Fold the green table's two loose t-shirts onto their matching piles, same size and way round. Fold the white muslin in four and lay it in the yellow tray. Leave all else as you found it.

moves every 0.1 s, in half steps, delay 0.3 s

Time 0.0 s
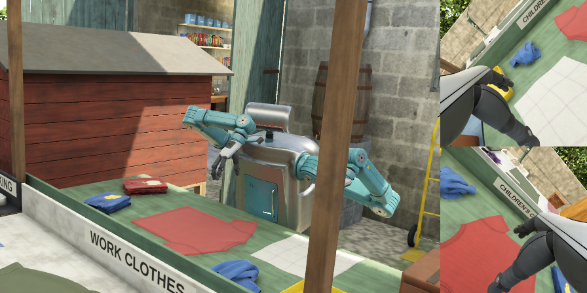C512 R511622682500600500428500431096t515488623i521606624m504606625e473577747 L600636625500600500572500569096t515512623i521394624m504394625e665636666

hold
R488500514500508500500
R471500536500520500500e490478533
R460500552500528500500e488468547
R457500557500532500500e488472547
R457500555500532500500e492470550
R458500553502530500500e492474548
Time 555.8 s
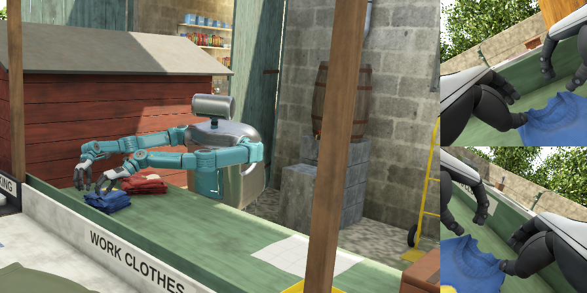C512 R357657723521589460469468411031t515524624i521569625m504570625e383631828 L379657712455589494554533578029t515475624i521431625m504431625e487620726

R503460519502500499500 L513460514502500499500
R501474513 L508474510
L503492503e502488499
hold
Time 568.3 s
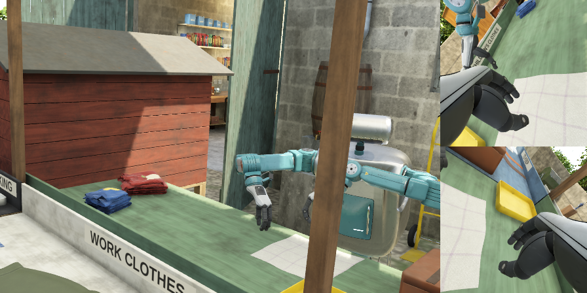C512 R543650624501600497531497405035t515522624i522572626m504572625e533619718 L595647641496600500600504499035t515478625i522428625m504428625e683607603

R528528480500480500500 L525530525500530498500
R530528481500480500500 L523532524499530498500
R530530481502480500500 L521532524500532498500e507516498
R531530481501480502500 L521536524500532498500
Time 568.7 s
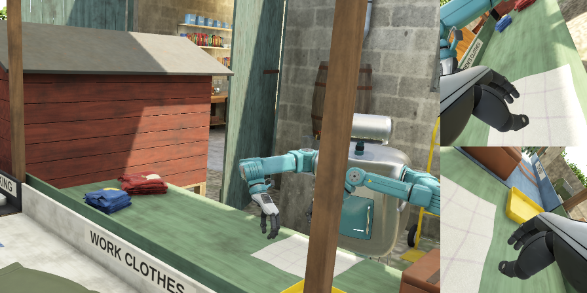C512 R549656620501600498545498411035t515522624i522572626m504572625e537621711 L600653647497600500597503477035t515478625i522428625m504428625e686611602

R533530481500480502500 L519536521500530498500
R535532482500480500500 L517538523500530498500
R535534482502480500500 L515540522500530498500
R536536480502478500500 L514542520498532500500
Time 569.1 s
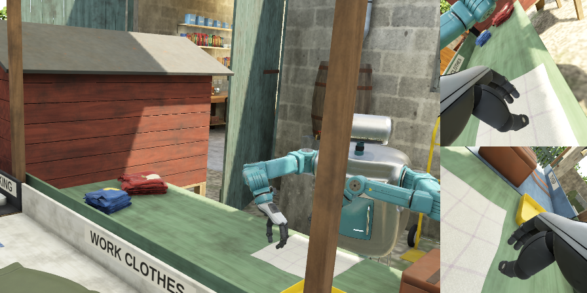C512 R556662615500600499559499419035t515522624i522572626m504572625e541625704 L605661652499600500589501455035t515478625i522428625m504428625e688615601

R533532481500480500500e530504468 L512540517498530500500
R521520489500488500500 L507526512500518498500
hold
L500500500500500500500
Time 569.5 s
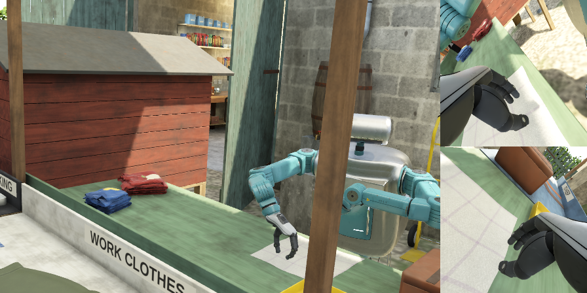C512 R564670611501600500571500429035t515522624i522572626m504572625e548628697 L608669656500600500576500435035t515478625i522428625m504428625e687621602

hold
R500502500 L500502500
R500514500 L500512502
R498524500 L500524502
R498526500 L498526501
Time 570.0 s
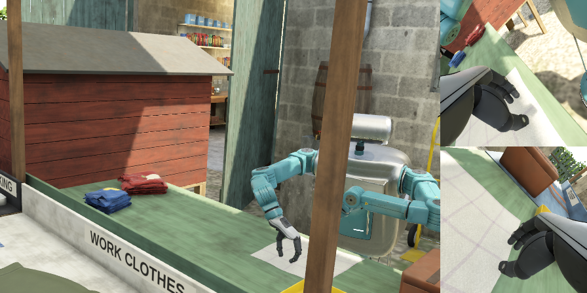C512 R565671610500600500573500432035t515522624i522572626m504572625e550628695 L609672657500600500573500431035t515478625i522428625m504428625e686624602

R500524498 L500524502
R500520498 L500518502
R500514500 L500514500
R500510500 L500512500
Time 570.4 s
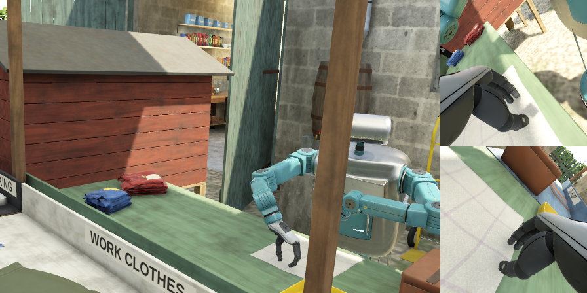C512 R565676610500600500573500432035t515522624i522572626m504572625e550630695 L609676658500600500573500431035t515478625i522428625m504428625e686626602

R500508500 L500508500
L500504500
R500504500 L500504500
Ri499499500 Lt500498500
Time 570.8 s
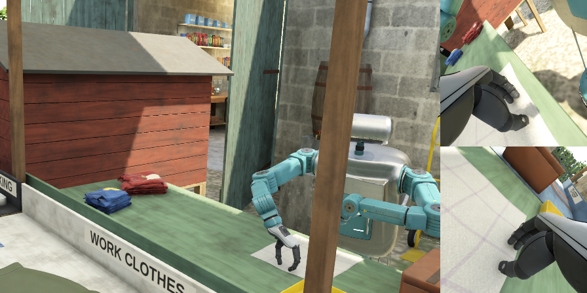C512 R565679610500600500573500432035t515522624i522572626m504572625e551632695 L609679658500600500573500431035t515478625i522428625m504428625e686628602

Rt500504500i499497500m500499500 Li499501500m500501500
Rt500508499i500494499m500497499 Lt500497500i499502500m500503500
Rt501513498i500491498m500495499 Lt501495499m500501500
Rt501511498i500492498m500495499 Lt501490498i500504499m500502499
Rt500506499i500496499 Lt501488497i500506499m500503499
Rt499500500i500499500 Lt501490498i500506499
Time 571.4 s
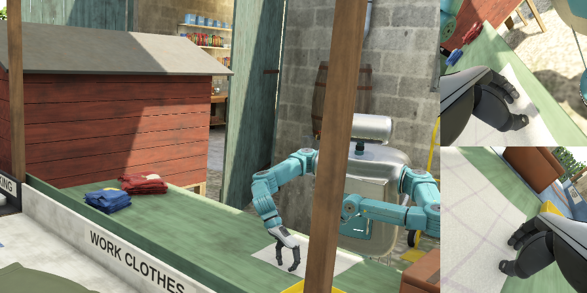C512 R565679610500600500573500432030t515525624i521569625m504571625e551632695 L609679658500600500573500432034t515478625i521429625m504429625e686628602

Rt499497501i500501501m500499501 Lt500493498i500505499m500503499
Lt500498500i500502500m500502500
Rt500497501 Lt499508502i500498501m500500501
Rt500499500i500499500m500499500 Lt499506502m500498501
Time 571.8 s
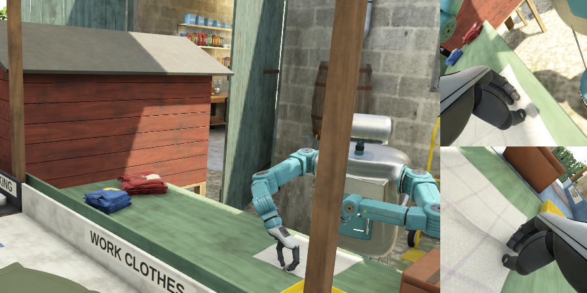C512 R565680610500600500573500432015t516534622i521562624m504566624e551632695 L609679658500600500573500432018t516466622i521434624m504432624e686628602

R500502500 Lt500499500i500501500m500501500
Rt500501500m500499500 Lt500501501i500500501m500503501
Rt501505499i500497499m500498500 Lt500496499i500501500m500501500
Rt501507499i500496499m500497500 Lt501490498i500505499m500503499
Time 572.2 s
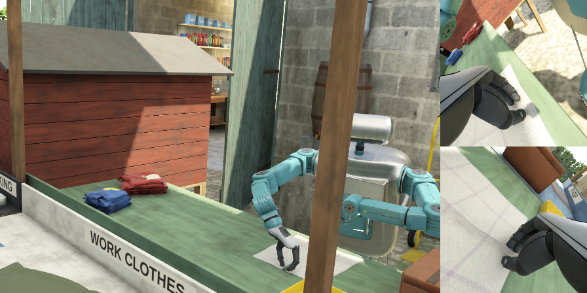C512 R565679610500600500573500432017t515532623i521563625m504565625e551632695 L609679658500600500573500432020t515469623i521436624m504434625e686628602

Lt501487496i500507498m500504499
Rt500505499i500496500m500498500 Lt501488497i500507498m500504499
Ri500497500m500498500 Lt499509503i500496502m500499501
Rt500503499i500497499 Lt499509503i500495502m500498501
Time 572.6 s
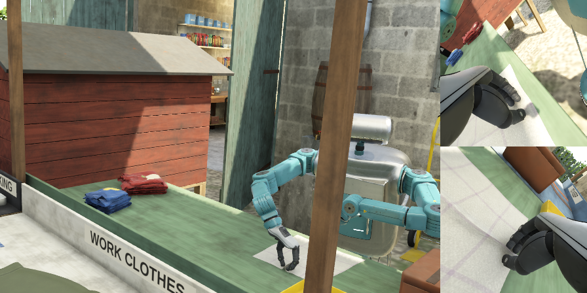C512 R565680610500600500573500432011t516536622i521560624m504563624e551632695 L609679658500600500573500432014t516465623i521437624m504435624e686628602

Rm500498500 Lt499503501i500499501m500500501
Rt500501500i500499500 Lt500503501i500496501m500498501
R500500500t500503500i500497500m500498500 Lt500499500i500499500m500500501
Lt501494498i500503499m500502499
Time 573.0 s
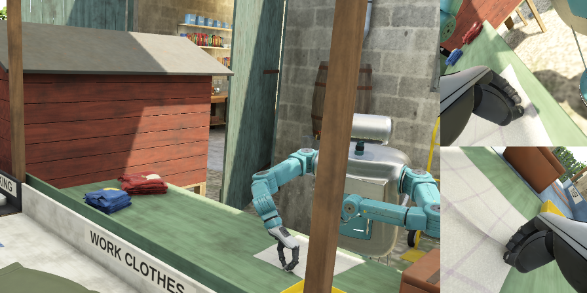C512 R565680610500600500573500432003t516540622i521556623m504560624e551632695 L609679658500600500573500432009t516463623i521441624m504438624e686628602

Rt500504499m500498500 Lt501489497i500506499m500503499
Rt500502500
Rt499499500i500499500m500500501 Li500503499
Rt499498501 Lt499509503i500495501m500497501
Lt499505502i500498501m500499501
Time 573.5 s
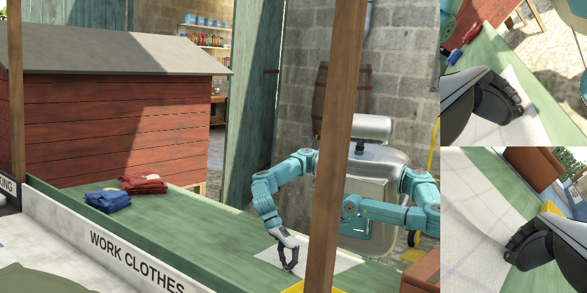C512 R565680610500600500573500432000t516541622i521555624m504557624e551632695 L609680658500600500573500431002t516458622i521443624m504439624e686628602

Lt499509503i500497502
Lt500502501i500497501m500499501
Rt500499501i500501501 Lt500496499i501500500m500501500
Rt500502500i500499500m500499500 Lt501490497i500504499m500503499
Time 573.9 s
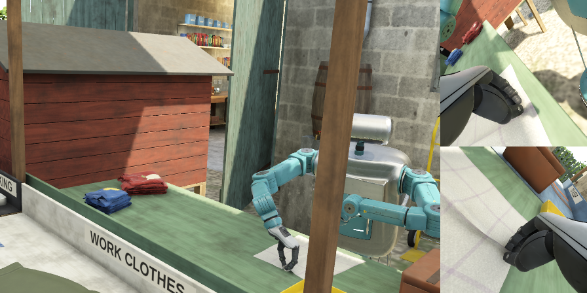C512 R565680610500600500573500432001t516539623i521555624m504557624e551632695 L609680658500600500573500432004t515460623i521442624m504439624e686628602

Rt500504499i500497500 Lt501488496i500506498m500504499
Rt501508497i499494498m500497499 Lt502486494i499508497m500505498
Li499508497
Rt501506498 Lt500508503i500500502m500501502
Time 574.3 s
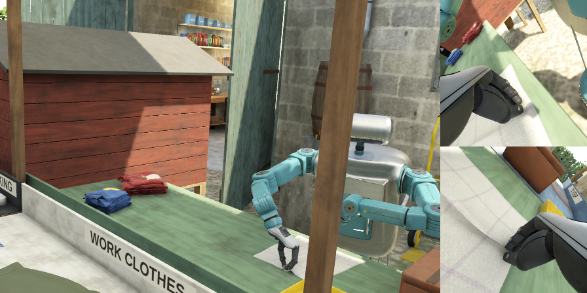C512 R565679610500600500573500432001t516540623i521555624m504556625e551632695 L609679658500600500573500432000t516456622i521444624m504441624e686628602

Ri500496499 Lt500504502i500499501m500498502
Lt501496498i500504498m500501500
Rt501505499 Lt500503501i500499500m500499500
Rt501512496i499492497m500497499 Lt501497499i500504499m500502499
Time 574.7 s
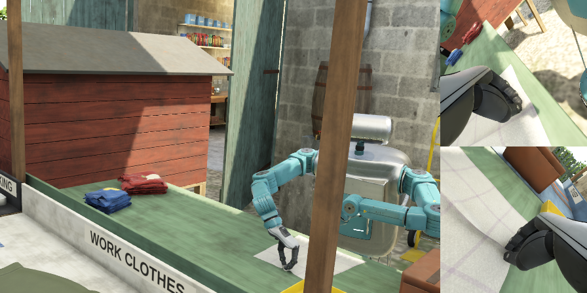C512 R565679610500600500573500432000t515540623i521554624m504555624e551632695 L609679658500600500573500431000t515457622i521445625m504444624e686628602

Rt502521491i499486494m500494498 Lt500505502i500498501m500500501
Rt503523489i499484493m501493497 Lt500500501i500501501m500503501
Rt503523489 Li500502501m500503501
Lt500498501m500504501
Lt500497500i500504500m500505500
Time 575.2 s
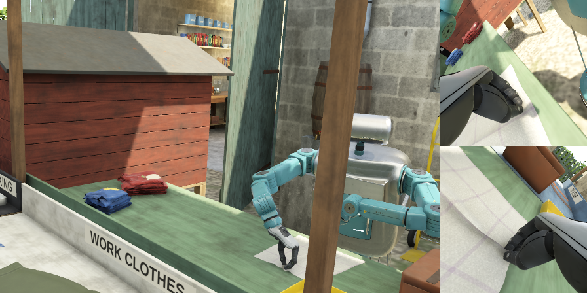C512 R565679610500600500573500432000t516541623i521553625m504552624e551632695 L609679658500600500573500432000t515458623i521446624m504445625e686628602

Ri498484493 Lt501495500i500505500m500505500
Li500505499m500505500
Rm500494498 Lt501494500m500502500
Rt502522490i493487494 Lt502487495i499510496m500505497
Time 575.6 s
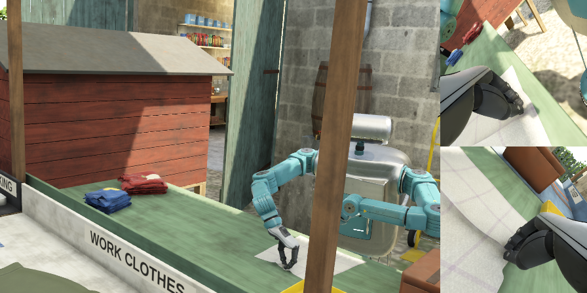C512 R565679610500600500573500432000t516542623i522553625m505552623e551632695 L609679658500600500573500432000t515458625i521448626m504449626e686628602

Lt503475490i498517493m501509496
Rm500494497 Lt504468485i497521490m501511494
Rt504522490i500484492 Lt504468486
R498502500
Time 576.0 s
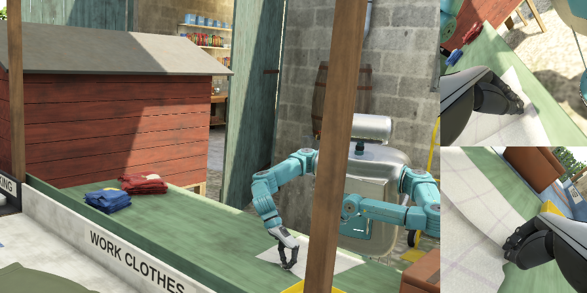C512 R565679610500600500573500432000t515543622i522552625m505551624e551632695 L609679658500600500573500431000t514458626i521451625m504453625e686628602

hold
Ri502482492
hold
hold
hold
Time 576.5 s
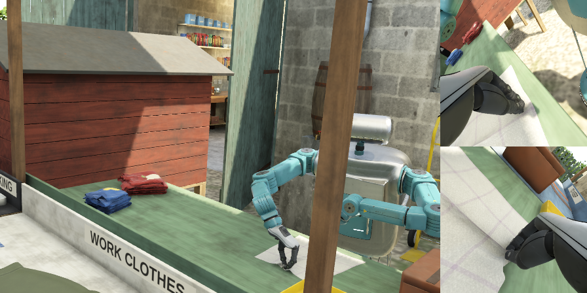C512 R565679610500600500573500432000t514544623i517555625m504552624e551632695 L609679658500600500573500432000t515457625i522452625m506454625e686628602

hold
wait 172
L500494498t503470487
L500486498t503474489i496516493m498507496
L500484498t501492496i498505497m498498499
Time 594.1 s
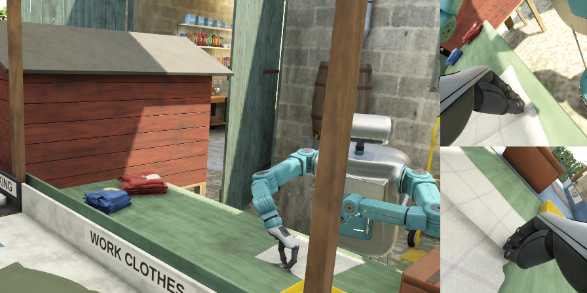C512 R565679610500600500573500432000t516544623i524553625m505552624e551632695 L609679658500600500573500432000t515456625i522452625m507454625e686628602

L500488498t500497499i499501500m499498500
L501494496t501507500i499495500m500491501e503490497
L503498495t500503500i499498500m500496501
L503500495501500502500t500507499i500493500m500492500
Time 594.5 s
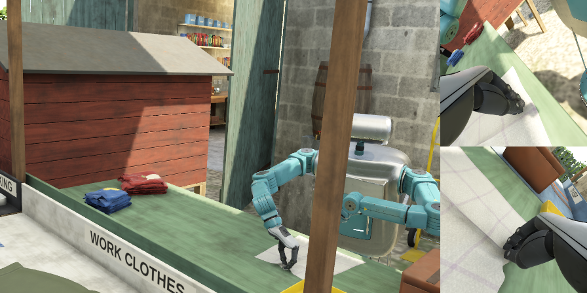C512 R565679610500600500573500432000t516544623i524553625m505552624e551632695 L609677657500600500573500432000t514456625i523450626m504453625e686627602

L503498495t501501500i499498500m500498500
L506500493t501506500i499494500m500493500
L506500493502500500500t500502500i499498500m500498500
L505500495t500507500i500493500m500493500
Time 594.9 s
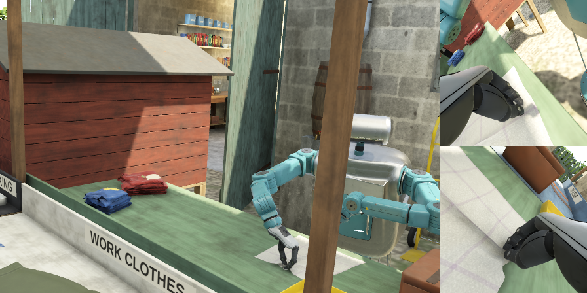C512 R565679610500600500573500432000t516543623i524553625m505552624e551632695 L609676656499600501573501432001t515461625i522445626m504445625e687626602

L503500495501500502500t500501500i500499500m500499500
L503502497t500506500i500494500m500494500
L503502497502500500500t500510500i500490500m500490500
L502504499t500512500i500489500m500489500
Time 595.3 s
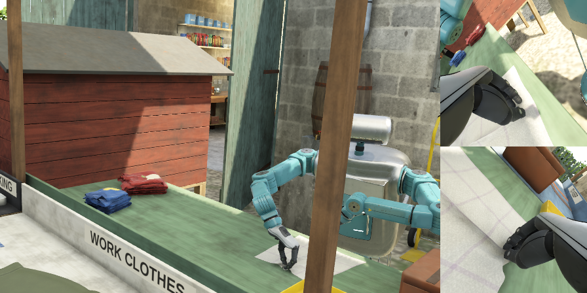C512 R565679610500600500573500432000t516544623i524553625m505552624e551632695 L610676655498600501573502432011t515466625i521440626m504440625e690626601

L500508500
L500514500
L500516500
L500512500
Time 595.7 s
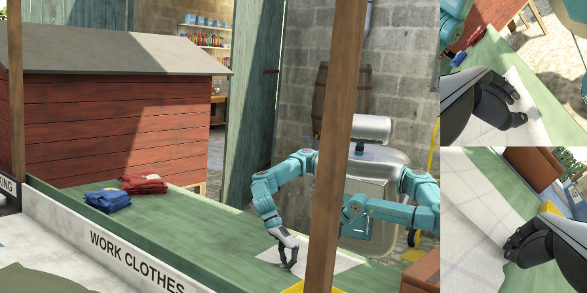C512 R565679610500600500573500432000t516544623i524553625m505552624e551632695 L611677655498600503573503432031t515476625i521430626m504430625e691627601

L498508500t500499500i500501500m500501500
L500506500
Lt500497500i500502500m500502500
Lt500494499i500503499
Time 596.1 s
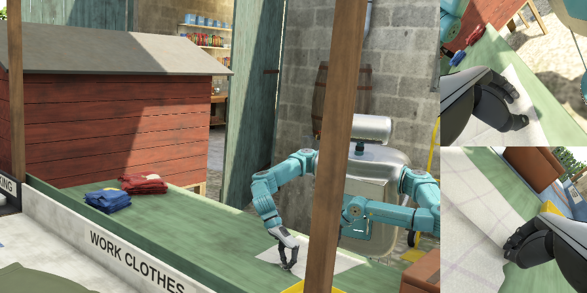C512 R565679610500600500573500432000t516544623i524553625m505552624e551632695 L611679655498600502573503432035t515479625i521429626m504428625e691628602

Lt501490498i500505499m500502499
L498506500t501486497i500508498m500504499
Lt501488498
Lt501487497i500508498m500505499
L500502500501500502500
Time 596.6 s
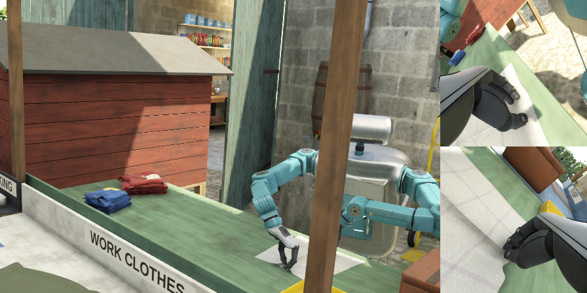C512 R565679610500600500573500432000t516544623i524553625m505552624e551632695 L611679655498600502573503432026t515473624i521433625m504431625e691628602

Li500505499m500504499
hold
Lt500499500m500502500
Lt500498500m500502500
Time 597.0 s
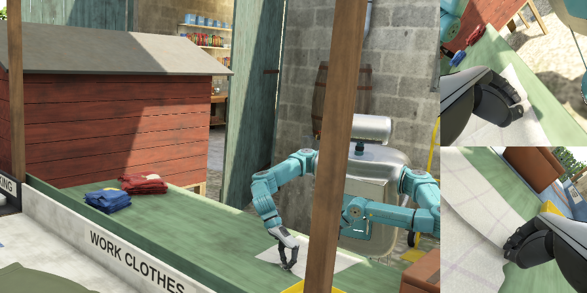C512 R565679610500600500573500432000t516544623i524553625m505552624e551632695 L611680655497600503573504432006t516459621i521441623m504436624e691629602

Li500501500
Lt500497500i500503500m500502500
Lm500502500
Lt500495498i499505499m500503499
Lt500494498m500503500
Lt500493498i500506499m500503500
Lt501492497i500506498
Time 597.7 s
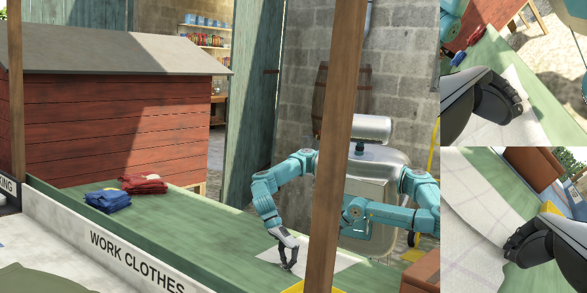C512 R565679610500600500573500432000t516544623i524553625m505552624e551632695 L611680655497600503573504432001t516458621i521444623m504440624e692629602

L500502500502500500500t501489496i500509497m500504499
hold
Lt501487495i499510496m501504498
Lt502486494i499511496m501504498
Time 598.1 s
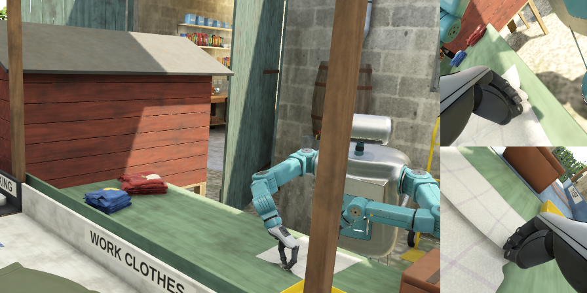C512 R565679610500600500573500432000t516544623i524553625m505552624e551632695 L611680655497600503573504432000t516457621i521444624m504442624e692629602

Lt502484493i499513495m501505498
Lt502483492i499514494m500506498
Lt502482492
Li500515494
Li500515494
Lt502481492
Lm500506498
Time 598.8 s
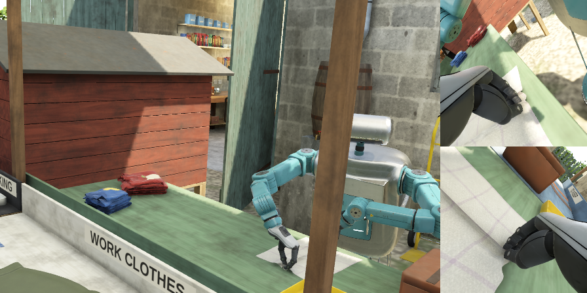C512 R565679610500600500573500432000t516544623i524553625m505552624e551632695 L611679655496600504573505432000t515457622i520444624m504444624e692629602

Lm500506497
Lt503481491i499516493
Lm501507497
Li500517493
hold
L500502498
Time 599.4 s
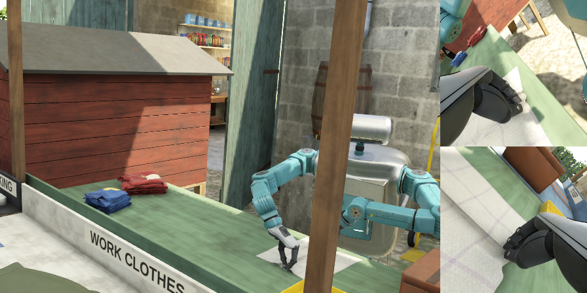C512 R565679610500600500573500432000t516544623i524553625m505552624e551632695 L611679655496600504573505432000t515456622i519444624m504445624e692629602

R500498500 L500500498t503480491
R500494500 L500494500
R498488500 L498490500498500500500
R498484500 L498486500
R500484500 L498484500499500498500
R500484500 L498482501i499517493
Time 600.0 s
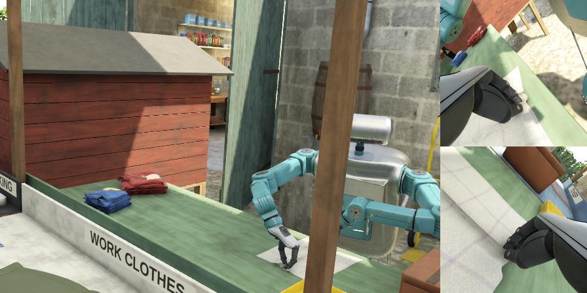C512 R565679610500600500573500432000t516544623i524553625m505552624e551632695 L611679655497600504573505432000t516456622i520444625m505445624e692629602

R500482500 L498480501
R500480500 L498480500
R500476498 L498478500498500500500t503479490
R500474498 L498474500499500498500i501517493m500506497
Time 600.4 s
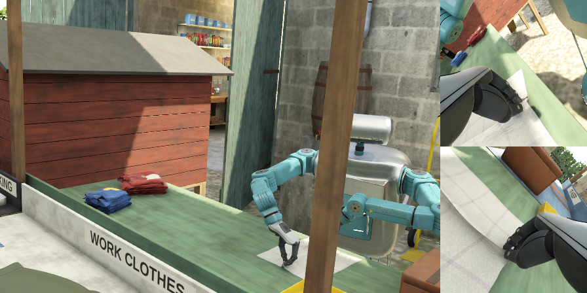C512 R565675610500600500573500432000t516544623i524553625m505552624e550630695 L610675655498600503573503432000t515456622i520444625m505446624e691627601

R500472500 L498472500499500498500
R500472500 L498470500e494476501
R499468498 L498468501m501506497
R499466498 L498468501499500498500
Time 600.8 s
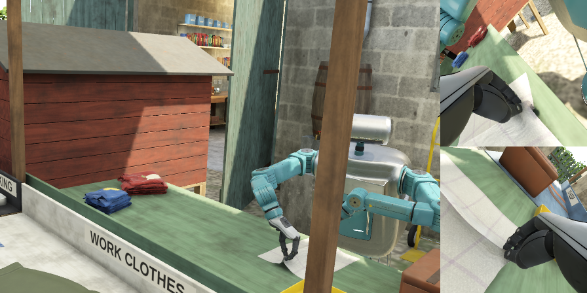C512 R565670610500600500573500432000t516544623i524553625m505552624e550628694 L610670654499600502573502431000t514456622i518444625m504446624e690624601

R500466500 L498466500
R500466500 L498466500t504479490
R500478500 L498478500i502517493
hold
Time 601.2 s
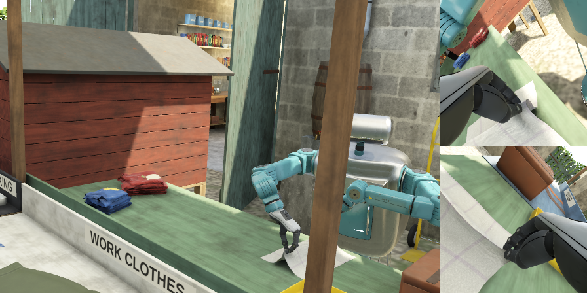C512 R565664610500600500573500432000t516544623i524553625m505552624e550624694 L610664655500600501573501431000t514456622i517444625m504446624e688619601

L500500500
hold
hold
hold
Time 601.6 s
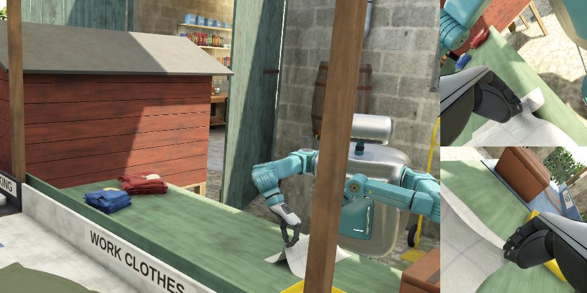C512 R565659610500600500573500432000t516544623i524553625m505552624e551622693 L609659655500600501573500431000t515456622i517445625m505446624e688617601

hold
R499488498 L498488500
R499478498498502500500 L498478500
R498472500e498480501 L498474500
R496474499499500498500e500480502 L498474501
R497474497499500498500 L498474500
